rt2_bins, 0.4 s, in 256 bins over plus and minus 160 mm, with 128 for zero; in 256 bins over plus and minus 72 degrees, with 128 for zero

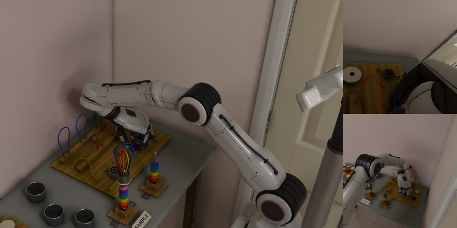R 655 -151 22, -2 -2 -100, -70 -71 3, 17, tips 21 47 176, 34 84 178, 8 86 178, -14 58 85, -30 58 77. Base. Camera -148 1135 1395, 36 -69 -63, -86 -50 6

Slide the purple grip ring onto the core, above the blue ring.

0 127 129 142 128 128 128 251 128 128 128 128 128 128 128 128 128 128 129 126 128 129 126 128 128 128
